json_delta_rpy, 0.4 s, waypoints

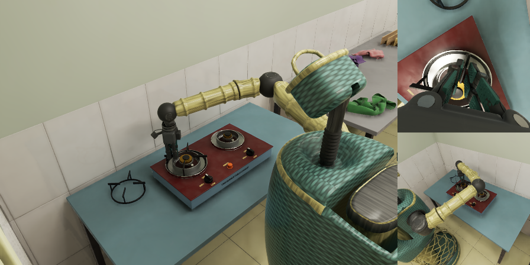R 763 102 141, 0 0 -100, 75 -66 0, 14. Base. Camera -328 695 1080, 68 -47 -56, -60 -80 -6

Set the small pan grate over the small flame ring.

{"arm": {"position": {"x": 3.7, "y": 7.3, "z": 27.7}, "rotation": {"roll": 0.1, "pitch": 0.0, "yaw": -3.5}}}
